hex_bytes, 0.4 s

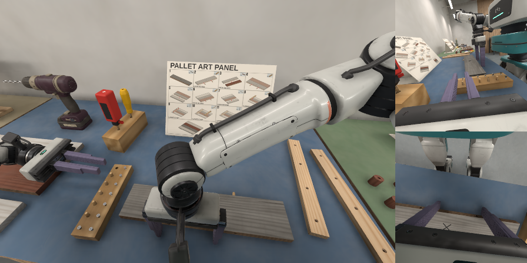R -26 440 135, 0 100 0, -99 0 11, 128. L -297 381 294, 99 13 -9, -9 1 -100, 22. Base. Head 0 40. Camera 454, 0 64 77, 100 0 0

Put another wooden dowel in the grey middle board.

8008008008008008000077E67FD82A800800800D3F800800800800800
